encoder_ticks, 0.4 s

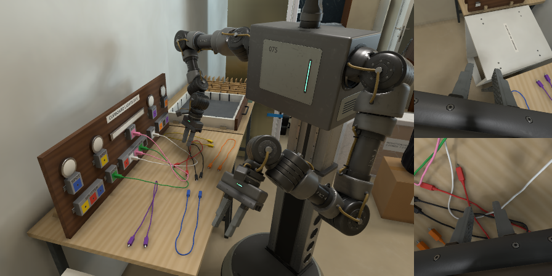R joints 41 88 -118 132 13 -44 84, 233 -450 906, 38 -2 -92, -4 -100 0, 32. L joints 19 10 -23 125 -20 -103 50, 542 180 1068, 66 9 -75, 13 -99 0, 32. Torso joints 887. Base. Camera 858 527 1572, -53 -69 -49, -79 61 0
2515,3050,703,3551,2201,1546,3001,32,2269,2159,1791,3465,1818,872,2615,32,887,0,0,2048

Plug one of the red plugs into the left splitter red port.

2473,2959,701,3533,2360,1513,2878,32,2269,2160,1791,3466,1817,871,2616,32,887,0,0,2048
